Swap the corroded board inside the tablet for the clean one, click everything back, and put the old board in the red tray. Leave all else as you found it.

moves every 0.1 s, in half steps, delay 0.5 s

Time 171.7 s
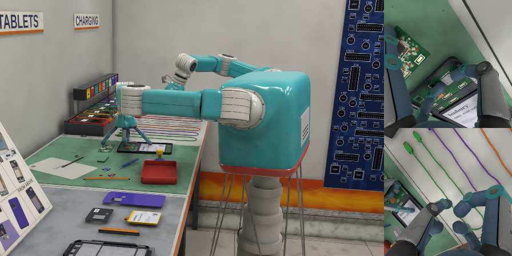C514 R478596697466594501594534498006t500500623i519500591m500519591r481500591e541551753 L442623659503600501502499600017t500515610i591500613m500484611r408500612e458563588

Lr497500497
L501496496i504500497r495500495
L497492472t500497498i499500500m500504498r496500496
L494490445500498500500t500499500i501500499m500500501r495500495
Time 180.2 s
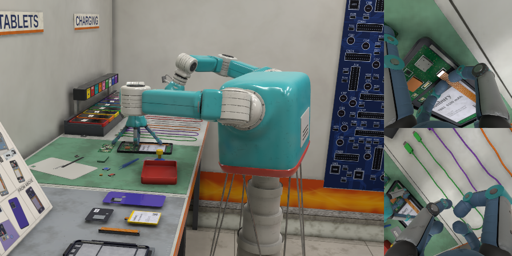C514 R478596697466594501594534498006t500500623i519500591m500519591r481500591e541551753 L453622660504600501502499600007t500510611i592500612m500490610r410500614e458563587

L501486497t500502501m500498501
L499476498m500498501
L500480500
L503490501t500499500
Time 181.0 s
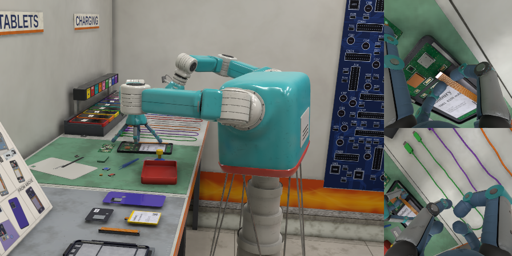C514 R478596697466594501594534498006t500500623i519500591m500519591r481500591e541551753 L453619660504600500501500600014t500514611i592500612m500487611r410500614e458562587

Lt500495500r494500495
Lt500495500
Lt500495500
Lt500495500m500500499
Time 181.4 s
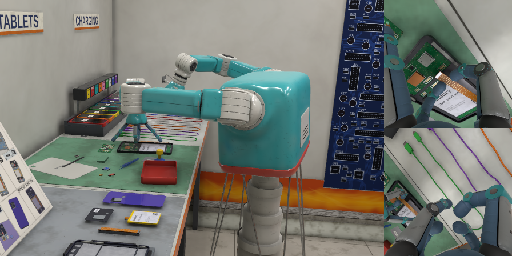C514 R478596697466594501594534498006t500500623i519500591m500519591r481500591e541551753 L453619660504600500501500600013t500512611i593500611m500486611r410500613e458562587

Lt500499499i501500499m500505498r501500501
Lt500498500m500504500r500500499
Lm500505500r500500499
Li502500498m500504500r499500499
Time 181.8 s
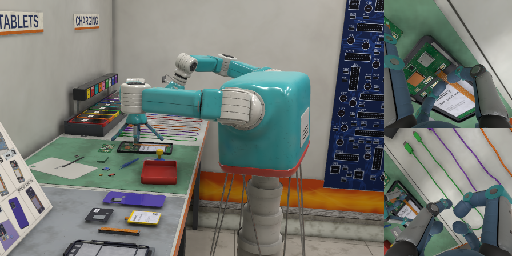C514 R478596697466594501594534498006t500500623i519500591m500519591r481500591e541551753 L453619660504600500501500600007t500506611i595500610m500486612r404500609e458562587

Lm500505500
Lm500505500
Lm500505500
Lt500499499m500502498r501500501
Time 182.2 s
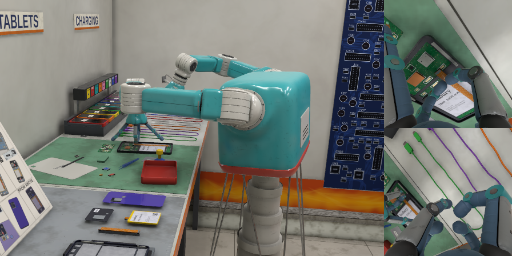C514 R478596697466594501594534498006t500500623i519500591m500519591r481500591e541551753 L453619660504600500501500600001t500503611i594500610m500489611r405500609e458562587

Lt500497498i500500499m500504497r504500503
Lt500497498i499500501r505500504
Li499500501r505500504
L501496497i501500499r503500503
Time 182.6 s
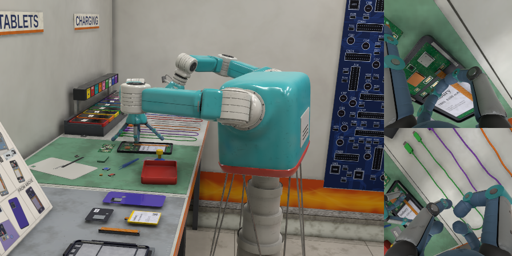C514 R478596697466594501594534498006t500500623i519500591m500519591r481500591e541551753 L453619660504600500501500600000t500503612i594500611m500493612r404500609e458562587

L502498495t500501499m500501498r501500501
L503498490499500498500t500507499i503500498m500496499r498500498
L503498490499500496500t500511500m500493500r496500497
L503498490r498500498
Li503500497
L501498497r497500497
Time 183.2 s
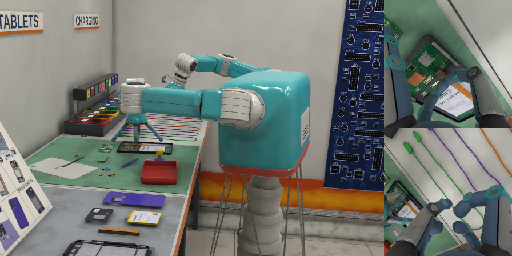C514 R478596697466594501594534498006t500500623i519500591m500519591r481500591e541551753 L453619660504600500501500600000t500503611i592500612m500493612r408500612e458562587

L502504499m500499500r495500495
L502510499
L502512499
L502510499
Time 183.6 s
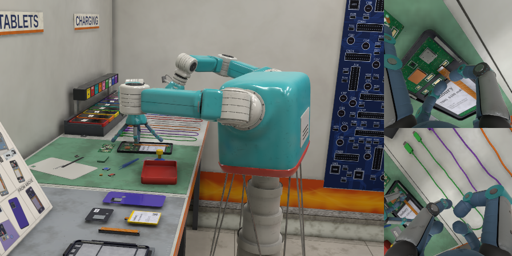C514 R478596697466594501594534498006t500500623i519500591m500519591r481500591e541551753 L453619658506600500501500600013t500513611i595500610m500487611r409500613e457562585

L501506497
L501502497
hold
L500500500
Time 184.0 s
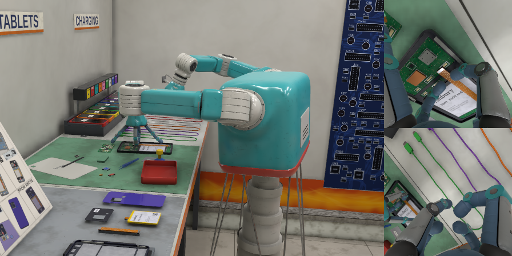C514 R478596697466594501594534498006t500500623i519500591m500519591r481500591e541551753 L453622658506600500501500600015t500514611i596500608m500486611r408500612e457563585

Lt500495500m500505500
L502500499
Lt500495500m500505500
Lt500500499m500501499
Lt500499499i497500503m500503498r498500498
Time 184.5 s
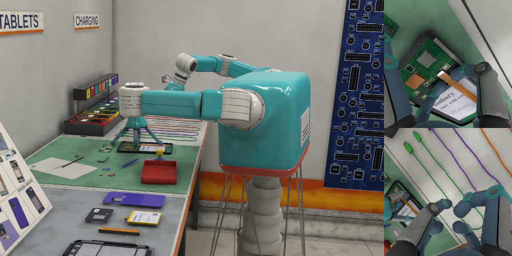C514 R478596697466594501594534498006t500500623i519500591m500519591r481500591e541551753 L453623658506600500501500600014t500514611i596500608m500486611r408500612e457564585

Lt500499498i496500503r499500499
L502498499i495500504
L502494499i495500504r499500499
L502488499
L502482499t500499500i496500503r499500499
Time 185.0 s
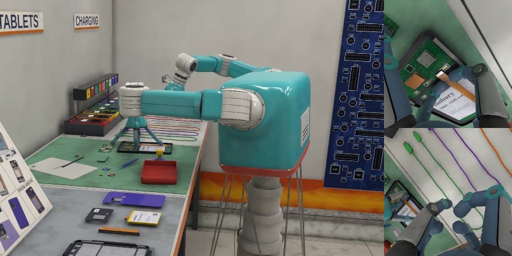C514 R478596697466594501594534498006t500500623i519500591m500519591r481500591e541551753 L453623658506600500501500600009t500511611i596500608m500489611r408500612e457564585

L502482499i496500503
hold
L500494500
hold
L502496499
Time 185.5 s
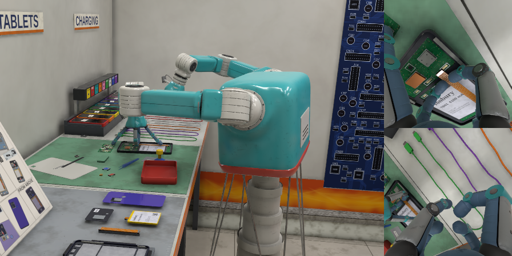C514 R478596697466594501594534498006t500500623i519500591m500519591r481500591e541551753 L453621658506600500501500600007t500510610i592500612m500490611r410500614e457563585

L503498501
L502498506
L501498510501502502500
L502498512
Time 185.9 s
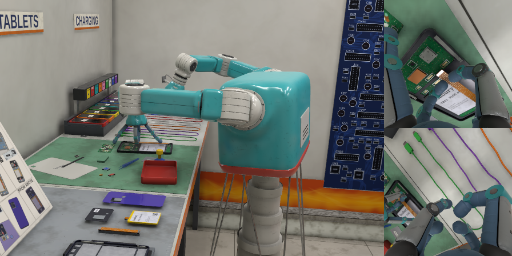C514 R478596697466594501594534498006t500500623i519500591m500519591r481500591e541551753 L453620658506600500501500600007t500510611i589500614m500490610r411500615e457562585

L501498508501502502500
Li501500500
L502496499
hold
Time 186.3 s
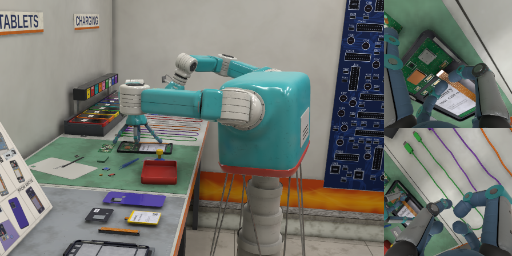C514 R478596697466594501594534498006t500500623i519500591m500519591r481500591e541551753 L453620659506600500502500600007t500510611i589500614m500490610r411500615e458562587

Li501500499m500501500r496500497
L502500499i502500498
L502504499500498500500
L503506501
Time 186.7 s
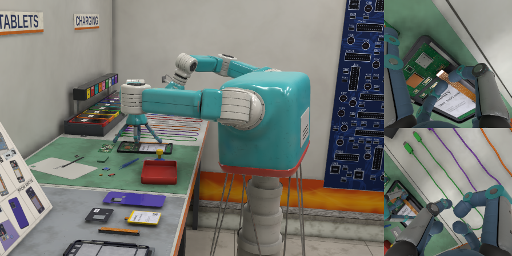C514 R478596697466594501594534498006t500500623i519500591m500519591r481500591e541551753 L453620660505600500503500600007t500510611i590500614m500490610r411500615e458562588

L502506499
L502506499
L502504499
L502504499499500503500
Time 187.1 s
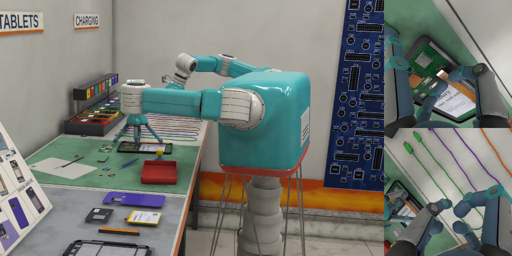C514 R478596697466594501594534498006t500500623i519500591m500519591r481500591e541551753 L453621660505600500502500600007t500510611i589500615m500490611r408500612e458562588

L502504499
L501504497
L501504497500500500500
Li500500501
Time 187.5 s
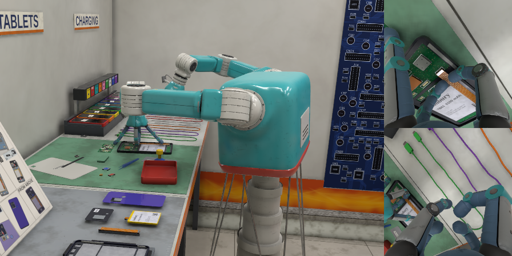C514 R478596697466594501594534498006t500500623i519500591m500519591r481500591e541551753 L453622661505600500502500600007t500510611i589500615m500490611r407500612e458563588

Li501500500m500500501
Lt500502500m500498500
Lt500503500i501500499m500497500
Lt500504500i499500501m500496500
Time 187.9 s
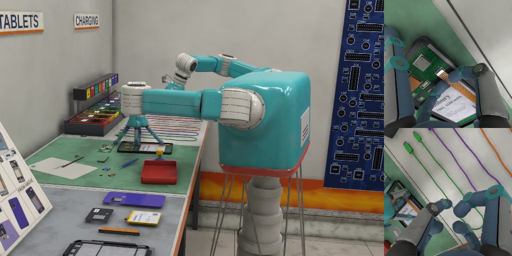C514 R478596697466594501594534498006t500500623i519500591m500519591r481500591e541551753 L453622661503600500502500600006t500510610i589500614m500490611r407500611e458563588

hold
Lt500503501
hold
Lt500503502i498500501
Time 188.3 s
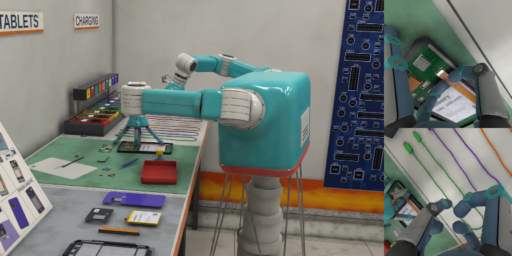C514 R478596697466594501594534498006t500500623i519500591m500519591r481500591e541551753 L453622661503600500502500600008t500511610i590500614m500489610r407500611e458563588

hold
Li498500502
hold
L502500499i499500501r501500501
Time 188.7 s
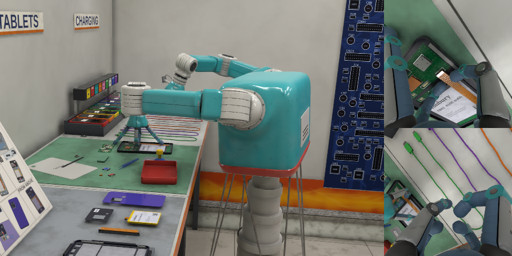C514 R478596697466594501594534498006t500500623i519500591m500519591r481500591e541551753 L453622661503600500502500600013t500513609i590500614m500486611r407500611e458563588

L502496499t500502502i497500502
L502488499t500502502i496500503
L502480499i496500503
L502478499t500499500i499500501r499500499
Li505500496m500499500r498500498
Li506500495r497500497
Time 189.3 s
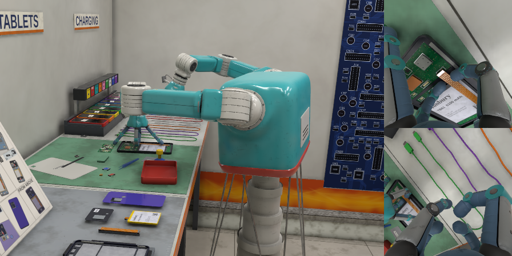C514 R478596697466594501594534498006t500500623i519500591m500519591r481500591e541551753 L453622661503600500502500600015t500514610i590500614m500486611r407500611e458563588

Li507500494
hold
Li506500495r498500498
Lt500499500r496500496
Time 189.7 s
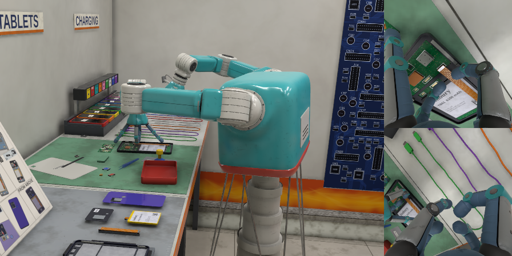C514 R478596697466594501594534498006t500500623i519500591m500519591r481500591e541551753 L453619661503600500502500600016t500515612i587500616m500486611r408500612e458561588

L516496499t500495500i504500496m500504501
L542496500501502502500
L558494501501502504500t500495500i502500498m500505501
L562494502499502504500t500495500m500505500
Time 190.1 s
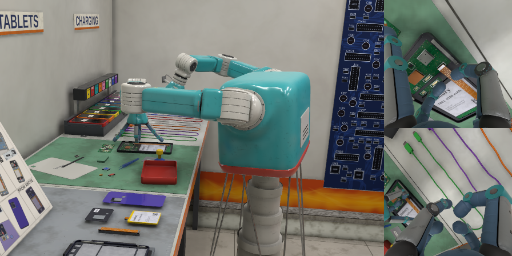C514 R478596697466594501594534498006t500500623i519500591m500519591r481500591e541551753 L453619661503600500502500600016t500515611i592500612m500485611r408500612e458561588

L544500500t500495500m500506500
L521510499t500495499m500506499
L504514499t500496499m500506499
L502514499t500499499i502500498m500502498r497500497
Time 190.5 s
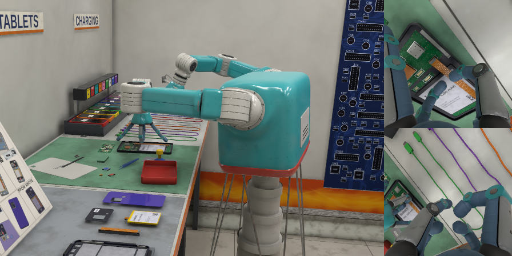C514 R478596697466594501594534498006t500500623i519500591m500519591r481500591e541551753 L461619661502600500503500600008t500510611i593500611m500489612r408500612e458561587

L502512499t500499499i501500499
L502512499t500498499m500502499r497500498
Lm500502500
hold
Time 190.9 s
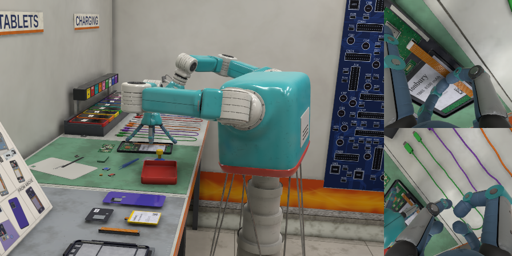C514 R478596697466594501594534498006t500500623i519500591m500519591r481500591e541551753 L466621660501600500503500600000t500505611i594500611m500494612r408500612e458562588

L502502499i501500499r499500499
L502494499
L502482499r501500501
L501468497
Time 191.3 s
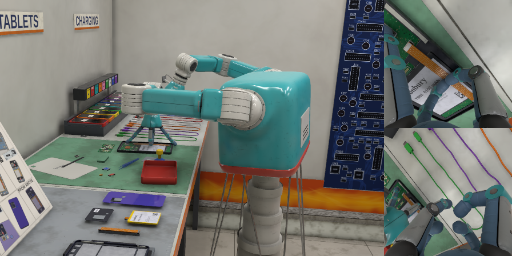C514 R478596697466594501594534498006t500500623i519500591m500519591r481500591e541551753 L467622661501600500503500600000t500504610i594500611m500494610r407500611e458563588

L501470497
L500484500r500500499
hold
hold
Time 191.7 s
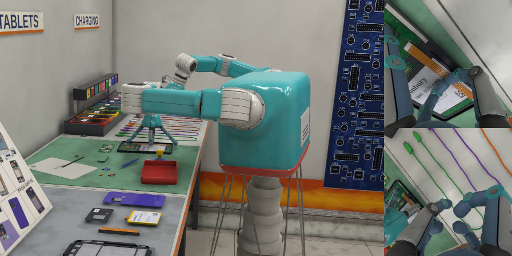C514 R478596697466594501594534498006t500500623i519500591m500519591r481500591e541551753 L467621661501600500503500600000t500504611i593500612m500494612r406500610e458562588

L500496494i503500498r497500497
L488496466t500501500m500501499r497500497
L473496435t500506500m500495499
L464496413t500512500i502500498m500490499
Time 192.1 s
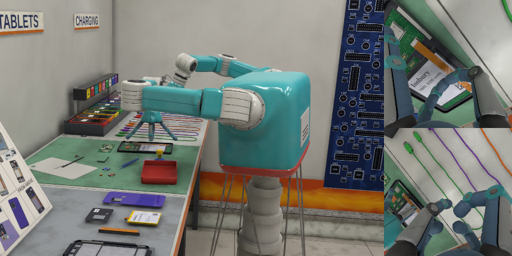C514 R478596697466594501594534498006t500500623i519500591m500519591r481500591e541551753 L466617661501600500503500600000t500504611i593500612m500494612r407500612e458560588

L460498404t500512500m500489500
L458498402500504500500
L458498402500508500500i501500499
L460498402500512500500m500498500
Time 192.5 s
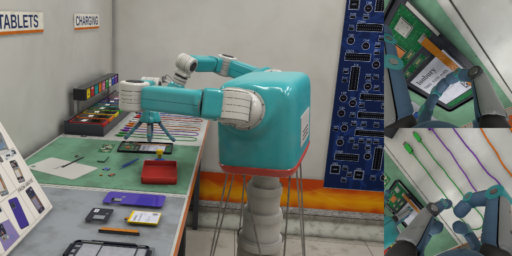C514 R478596697466594501594534498006t500500623i519500591m500519591r481500591e541551753 L463617653501600500504500600000t500506611i595500610m500493612r409500613e456559581

L460496402500514500500
L460498402498516501500
L460498402497516499500
L458496402499516498500
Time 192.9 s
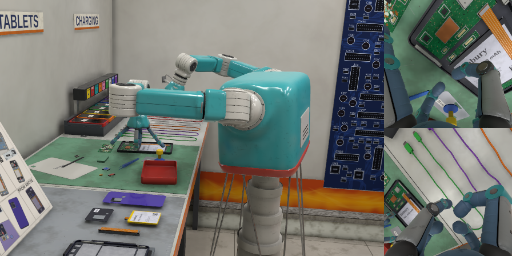C514 R478596697466594501594534498006t500500623i519500591m500519591r481500591e541551753 L454617632501600500506500600021t500517611i596500609m500483611r409500613e453559559

L458498404500516500500
L464500415500516500500
L472502431500514500500
L484502461
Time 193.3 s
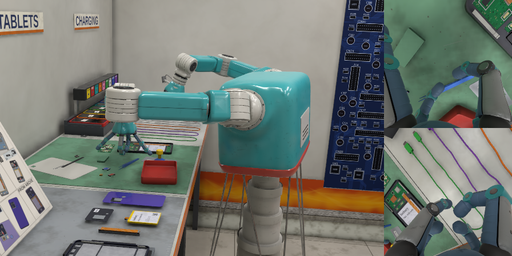C514 R478596697466594501594534498006t500500623i519500591m500519591r481500591e541551753 L444617611501600500518500598022t500518611i596500608m500482611r409500613e456558539

hold
L502496499
hold
L502500499
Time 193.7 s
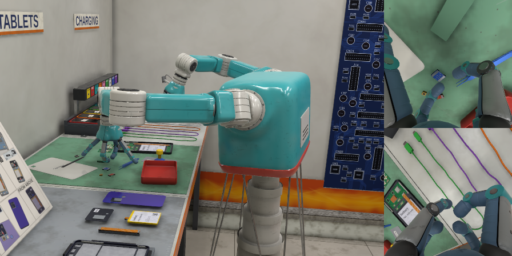C514 R478596697466594501594534498006t500500623i519500591m500519591r481500591e541551753 L436618593502600500529499596022t500518611i596500608m500482611r409500613e462556525

L500512500
L498522501
L500520500
L503514501e499500503
L503508501
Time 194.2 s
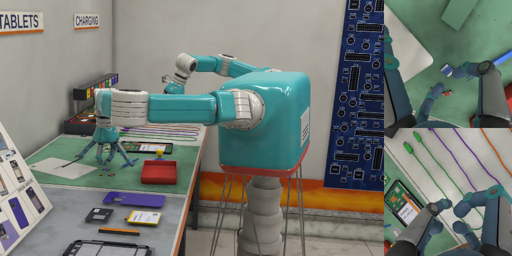C514 R478596697466594501594534498006t500500623i519500591m500519591r481500591e541551753 L435618591501600500530500595022t500518611i596500608m500482611r409500613e462556524

L500504500
hold
hold
Lt500495500m500504500r495500495
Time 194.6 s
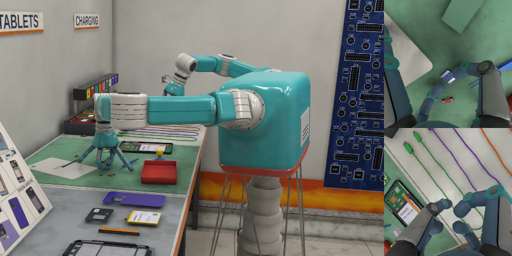C514 R478596697466594501594534498006t500500623i519500591m500519591r481500591e541551753 L435623591502600500530500595022t500518611i596500608m500482611r409500613e462558524

Lm500505500
Lt500495500m500505500
Lt500495500m500505500
Lt500499499m500502499
Li497500503m500503497r498500498
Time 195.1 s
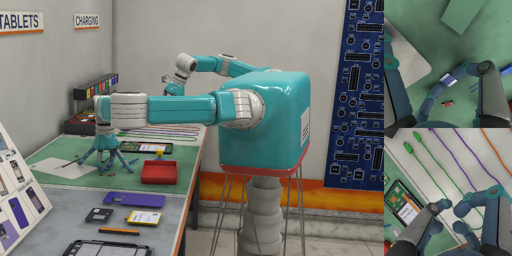C514 R478596697466594501594534498006t500500623i519500591m500519591r481500591e541551753 L435624591502600500530500595022t500518611i596500608m500482611r409500613e462558524

L502498499500498500500i495500504m500503497r499500499
L502488499
L502476499t500498499r499500499
L502480499i496500503r499500499
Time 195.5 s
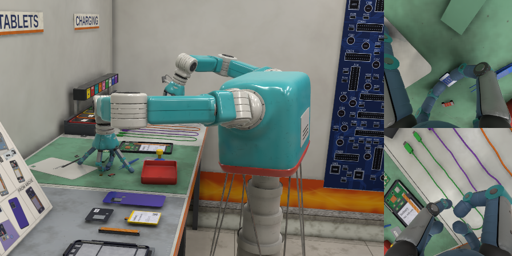C514 R478596697466594501594534498006t500500623i519500591m500519591r481500591e541551753 L434623591501600500530500595014t500513612i596500608m500486612r408500612e462558524

hold
hold
L509482531500496500500
L518472564500490500500t500499500
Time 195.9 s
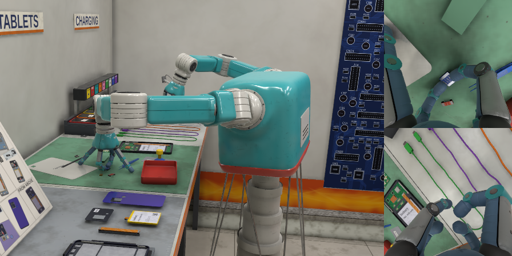C514 R478596697466594501594534498006t500500623i519500591m500519591r481500591e541551753 L435622591501600500529500596012t500513611i592500612m500488610r409500613e462557524

L524478587500488500500
L527490596500488500500
L527496603500488500500
L528498605500488500500i501500500m500501500
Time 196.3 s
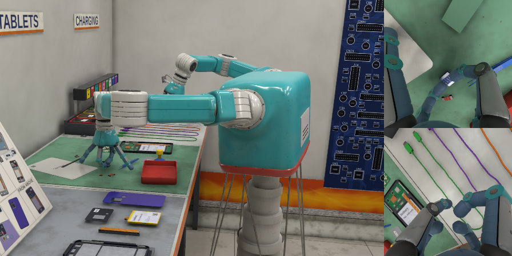C514 R478596697466594501594534498006t500500623i519500591m500519591r481500591e541551753 L435620592501600500528500596012t500512611i589500614m500487610r411500615e461556526

L527496603500488500500
L529496602500488500500
L529498602499488498500t500499499i502500499m500502499
L528498600500488500500
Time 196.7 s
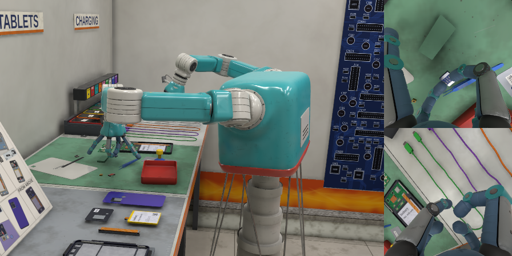C514 R478596697466594501594534498006t500500623i519500591m500519591r481500591e541551753 L440617611502600500520500598012t500512611i589500615m500487610r411500615e455558543

L524502587502490499500
L520508569502490499500
L511506538
L505500513i503500498r496500497
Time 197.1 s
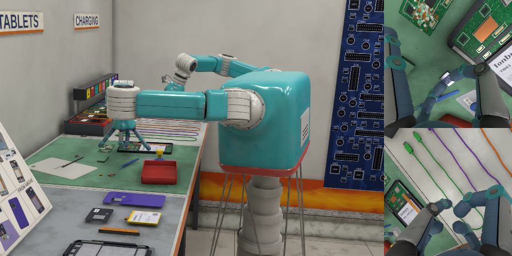C514 R478596697466594501594534498006t500500623i519500591m500519591r481500591e541551753 L446617634502600499511500599012t500512611i590500614m500487610r411500615e453560565

L502496499
hold
L501498497
L499508498
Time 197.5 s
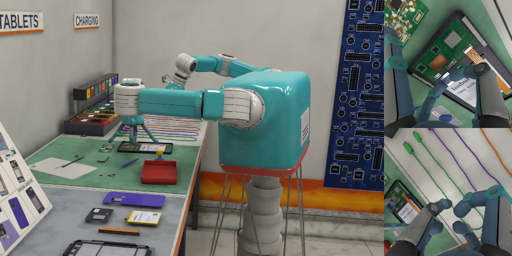C514 R478596697466594501594534498006t500500623i519500591m500519591r481500591e541551753 L451618652503600500503500600012t500512611i590500614m500487610r411500615e456561579

L499516498
L502516499
L502510499
L502508499
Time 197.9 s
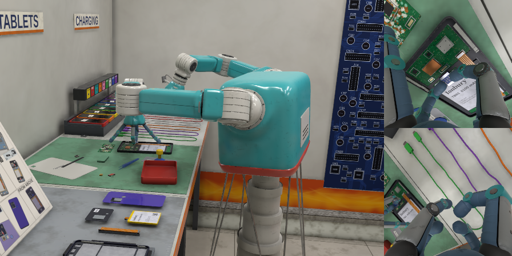C514 R478596697466594501594534498006t500500623i519500591m500519591r481500591e541551753 L451618652503600500503500600012t500512611i592500612m500487610r408500612e456561579

L502508499
hold
hold
L501502497t500500501m500501500
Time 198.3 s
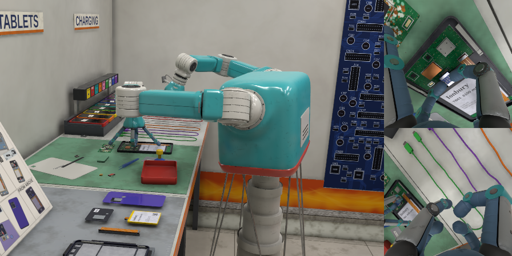C514 R478596697466594501594534498006t500500623i519500591m500519591r481500591e541551753 L451621652503600500503500600012t500512611i593500612m500487610r407500612e456563579

L501500497t500501500m500499500
Lt500503500m500498500
Lt500504500m500496500
Lt500504501
